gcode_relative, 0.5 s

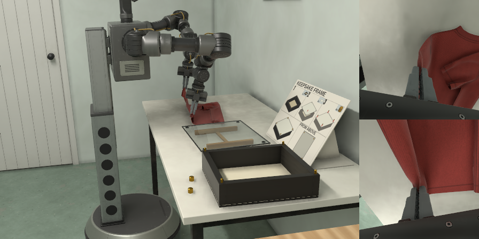R 359 -99 62, -23 5 -97, 95 -23 -23, 3. L 388 202 135, -15 4 -99, 96 -23 -15, 4. Base. Camera -115 -2042 639, 19 94 -29, 98 -21 -4

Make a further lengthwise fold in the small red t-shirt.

T1 G91 G1 X19.4 Y-4.5 Z-0.5 A2.0 B8.4 C0.2 S2.5
T2 G91 G1 X61.9 Y-16.3 Z-2.7 A1.8 B7.5 C0.1 S6.3
